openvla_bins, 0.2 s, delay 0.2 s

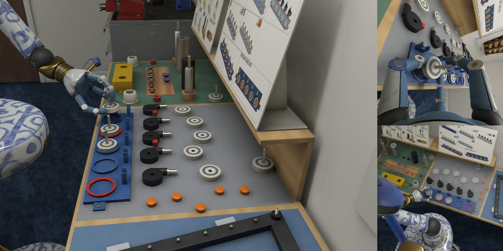R -230 -72 964, 85 51 -12, -15 1 -99, 44, tips 0 -33 147, 18 10 143, -31 18 147. Base. Camera 479, 1 -87 -49

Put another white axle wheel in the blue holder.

128 135 132 128 127 130 53 128 127 128 129 129 128 127 129 128 128 128 128
